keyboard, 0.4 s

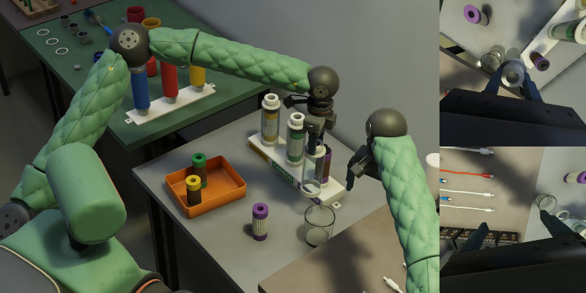R 347 1060 1054, 0 100 0, -81 0 58, 110. L 244 1114 1308, 0 100 0, 48 0 88, 42. Camera 1292, -1 65 76, 100 2 0

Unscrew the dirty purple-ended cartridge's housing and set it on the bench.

L> a2 f77 s3 e2 x11
